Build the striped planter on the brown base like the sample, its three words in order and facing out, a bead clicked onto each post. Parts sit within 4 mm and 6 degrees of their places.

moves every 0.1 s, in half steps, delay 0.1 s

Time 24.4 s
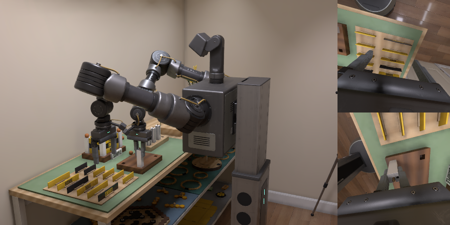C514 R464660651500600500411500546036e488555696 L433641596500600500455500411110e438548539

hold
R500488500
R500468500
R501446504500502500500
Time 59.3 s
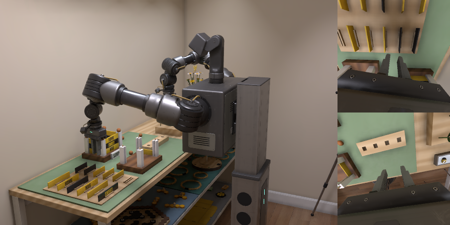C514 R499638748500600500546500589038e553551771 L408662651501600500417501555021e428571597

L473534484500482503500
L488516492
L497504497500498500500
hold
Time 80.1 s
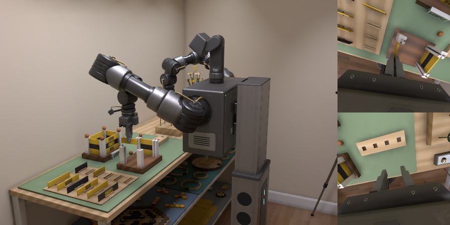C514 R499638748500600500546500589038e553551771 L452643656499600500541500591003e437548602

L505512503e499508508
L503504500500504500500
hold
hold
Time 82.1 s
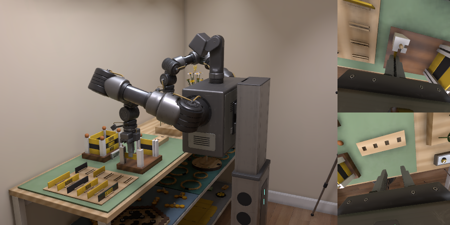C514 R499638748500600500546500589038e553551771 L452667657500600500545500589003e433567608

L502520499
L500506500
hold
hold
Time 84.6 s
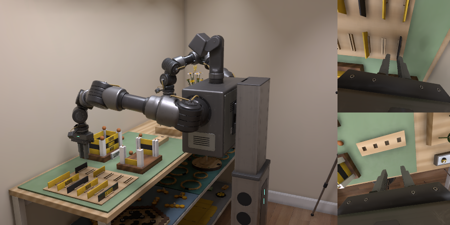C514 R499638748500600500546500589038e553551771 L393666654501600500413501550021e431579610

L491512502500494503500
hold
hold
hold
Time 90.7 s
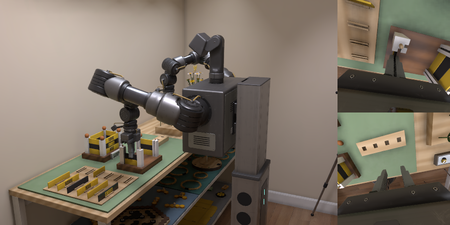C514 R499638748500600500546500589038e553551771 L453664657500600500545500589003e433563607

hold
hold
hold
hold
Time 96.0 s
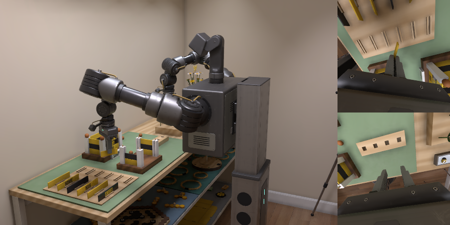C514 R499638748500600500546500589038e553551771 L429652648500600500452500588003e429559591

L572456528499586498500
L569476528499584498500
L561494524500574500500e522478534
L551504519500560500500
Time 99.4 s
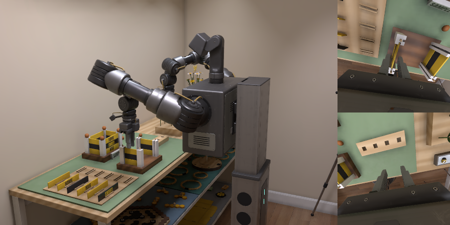C514 R499638748500600500546500589038e553551771 L451647654500600501539500592021e435550598

L459498419499440498500
L449520398499426498500
L442534384500414500500e472530384
L438546376500410500500e478538379
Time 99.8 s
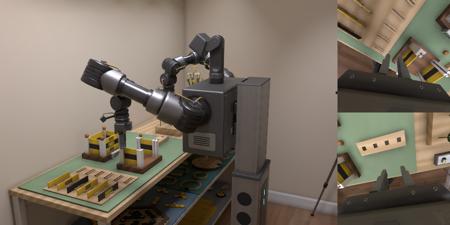C514 R499638748500600500546500589038e553551771 L442648636500600500494500600021e429554578

L438554374500406500500
L442558381499410498500
L446556391498418501500
L456552409498432501500
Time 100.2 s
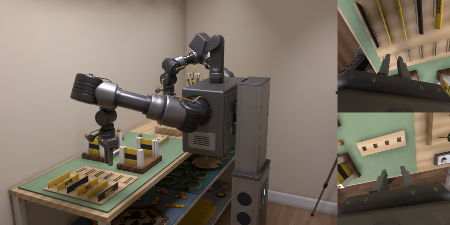C514 R499638747500600500546500589038e553551771 L430659611501600501434500575021e427565553

L466546427498448501500e507534438
L477532452500464500500
L485518471500478500500
L492508488498490501500
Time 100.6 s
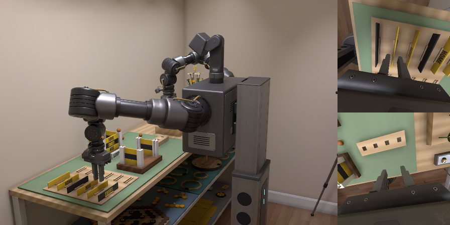C514 R499638747500600500546500589038e553551771 L423667597500600500412500548021e429570542

hold
L501500502500500500500
hold
hold
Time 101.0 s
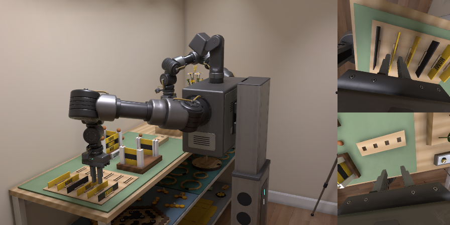C514 R499638748500600500546500589038e552551771 L422668596500600500411500545021e429571542

hold
L500512503
L501524504
L503532503
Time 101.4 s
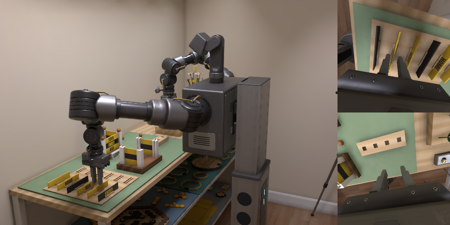C514 R499638748500600500546500589038e552551771 L423670596500600500411500545021e428572543

L503532500
L502524499
L500516500
hold
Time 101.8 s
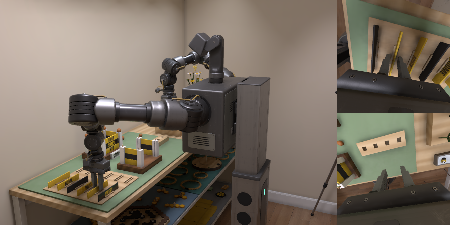C514 R499638748500600500546500589038e552551771 L423675596500600500411500545021e427575544

hold
hold
L502500499500500500479
hold
L500500500
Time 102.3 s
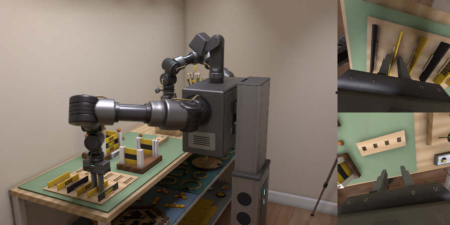C514 R499638748500600500546500589038e552551771 L423676596500600500411500545009e427576544

hold
hold
hold
L501478502
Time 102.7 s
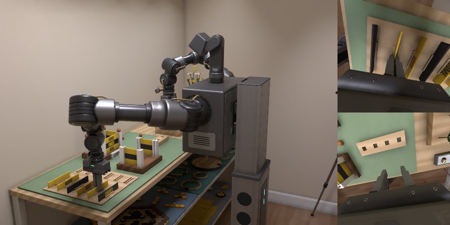C514 R499638748500600500546500589038e552551771 L423676596500600500411500545003e427576544

L502454506
L506424519
L513404534
L519392555
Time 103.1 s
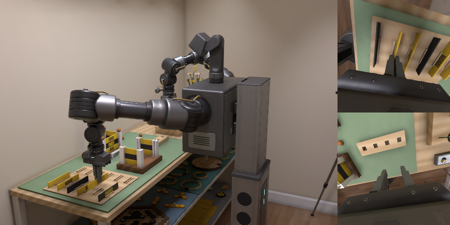C514 R499638747500600500546500589038e552551771 L424662600500600500411500545003e429568545

L526394573
L531412594
L536434609e508434607
L538464620e511442623
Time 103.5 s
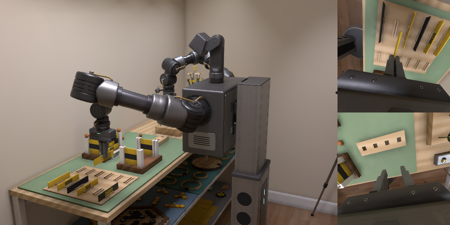C514 R499638747500600500546500589038e552551771 L430643618500600500411500545003e430554561

L541488623e511468626
L542500625e511492626
L542502625e515502624
L539500622e522504621
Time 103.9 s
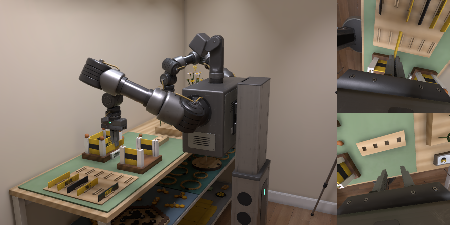C514 R499638748500600500546500589038e553551771 L438642641500600499411501545003e431550581

L540500619e531504616
L537500613
L535500605
L527502583
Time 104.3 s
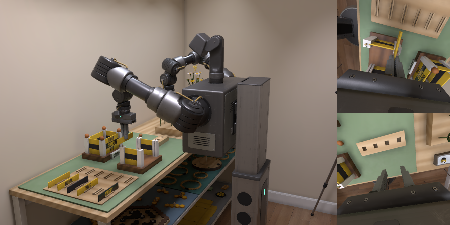C514 R499638748500600500546500589038e553551771 L447642668500600499411501545003e440551611

L521508564
L513514542
L508516525
L504512510
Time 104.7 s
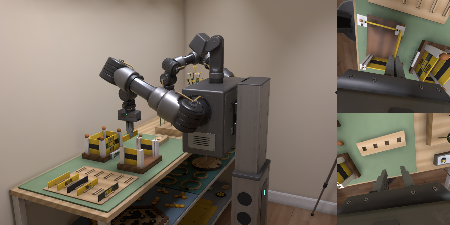C514 R499638748500600500546500589038e553551771 L450644679500600500411500545003e444554620

hold
hold
hold
hold
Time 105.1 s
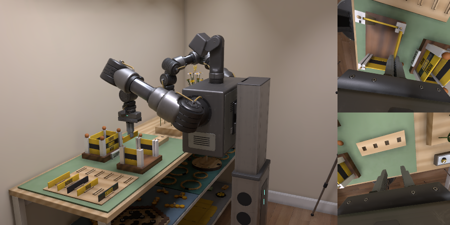C514 R499638748500600500546500589038e553551771 L450645679500600500411500545003e444555621

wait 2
L501502502
L500504503
L501512502
L500518500
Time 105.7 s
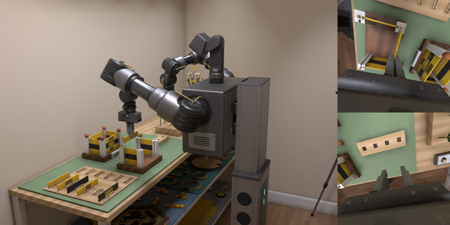C514 R499638748500600500546500589038e553551771 L450646679500600500411500545003e444555621

L499524498
L499530498
L500546500
L500562500e496534514
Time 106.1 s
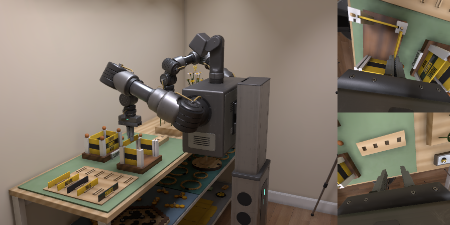C514 R499638748500600500546500589038e553551771 L450653679500600500411500545003e443560622

L500574500e495544515
L500576500
L500562500
L500542500
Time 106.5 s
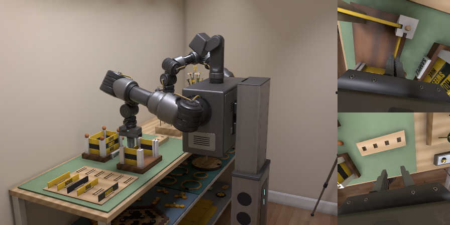C514 R499638748500600500546500589038e553551771 L450667679500600500411500545003e442568625

L502520499
L502506499
hold
hold
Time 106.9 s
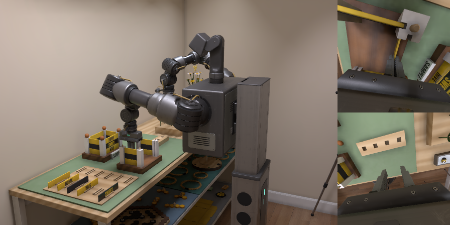C514 R499638748500600500546500589038e553551771 L450670679500600500411500545003e441572626

L500500500500500500518
hold
hold
hold
L499496498
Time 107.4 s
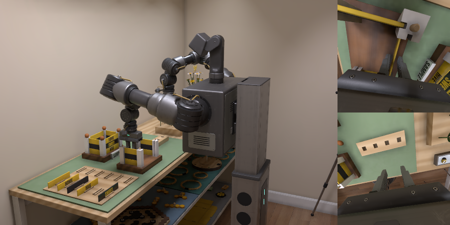C514 R499638748500600500546500589038e553551771 L450671679500600500411500545021e441572626

L497478497
L496454495
L490424485
L481406472
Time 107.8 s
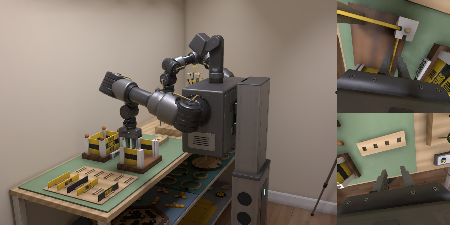C514 R499638748500600500546500589038e553551771 L449662678500600500411500545021e441566623

L465404451e490426440
L455424436
L441454419
L431482409
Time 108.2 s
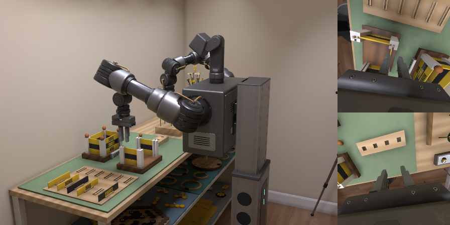C514 R499638748500600500546500589038e553551771 L440646665500600500411500545021e437554607

L426504400
L423514395e471500406
L423526395
L423534395
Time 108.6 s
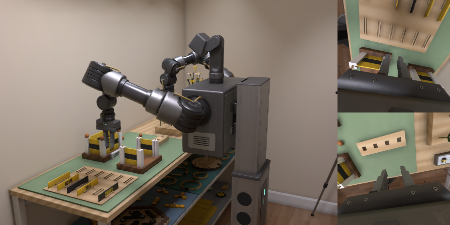C514 R499638748500600500546500589038e553551771 L424648644500600500411500545021e430554587

L423546392
L423552395
L429554403e484546424
L437552415e488548437
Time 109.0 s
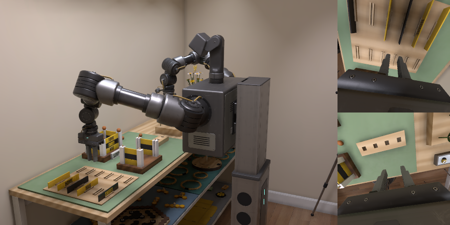C514 R499638747500600500546500589038e553551771 L408659622501600500411500545021e426563570

L449546428
L460538445
L473526463e496530474
L483518478498500501500e496530483
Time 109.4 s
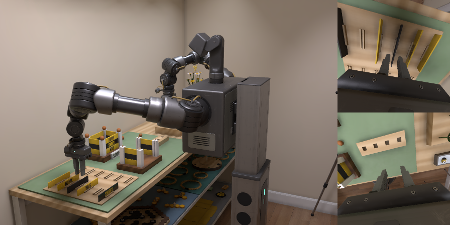C514 R499638748500600500546500589038e553551771 L400666611501600500411500545021e425568562

L492508491e498516491
hold
hold
hold
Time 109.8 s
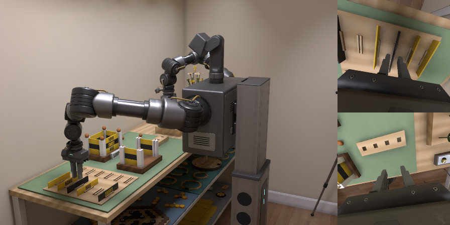C514 R499638748500600500546500589038e553551771 L398668609500600500411500545021e424572560

hold
hold
L500512500
L500524500
L500532500
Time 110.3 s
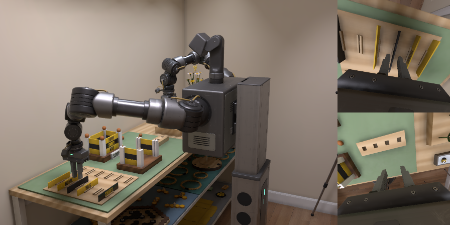C514 R499638748500600500546500589038e553551771 L398670609500600500411500545021e424574561

L500532500
L500526500
L502516499
L500506500
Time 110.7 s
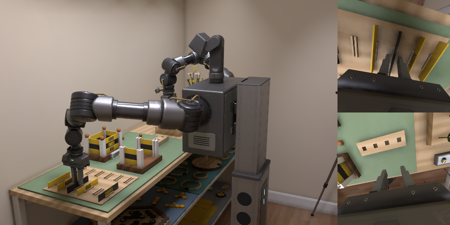C514 R499638748500600500546500589038e553551771 L398675609500600500411500545021e423577561

hold
hold
L502500499500500500479
hold
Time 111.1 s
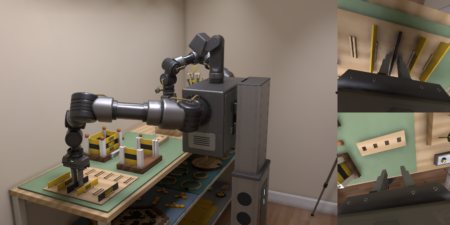C514 R499638748500600500546500589038e553551771 L398676609500600500411500545019e423578561

hold
hold
hold
hold
L501478502
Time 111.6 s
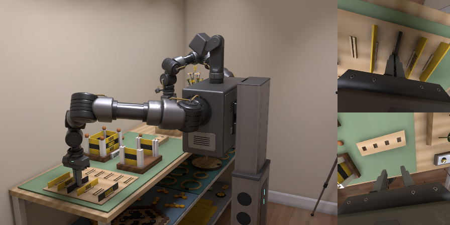C514 R499638748500600500546500589038e553551771 L398676609500600500411500545003e423578561

L504454505
L512424516
L523404530e512436508
L535392546e514428522
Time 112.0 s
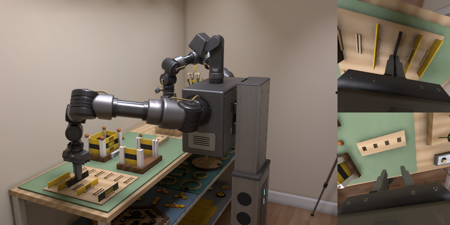C514 R499638747500600500546500589038e553551771 L400665611500600500411500545003e425569561

L546392563e516432537
L558412579e516438555
L569438591e520440572
L575466602e518456585
